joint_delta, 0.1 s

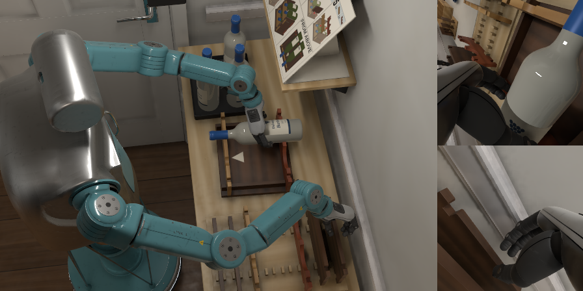R joints 66 34 -68 58 27 -64 42, 639 -391 142, -7 -34 -94, 97 -26 2, 23, tips 15 28 125, 24 65 125, 7 66 126. L joints 61 5 -59 52 68 -60 -86, 589 6 120, 48 4 -88, 29 93 20, 81, tips 15 1 124, 21 -96 126, 4 -94 125. Torso joints 395. Base. Camera 130 -742 1671, 17 43 -89, 93 -37 0

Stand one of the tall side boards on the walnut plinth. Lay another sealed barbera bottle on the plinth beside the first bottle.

R500500500501500499500501t500499500i500501500m500500500 L507517504559493474550502t500502500i500498500m500499500 B500500500
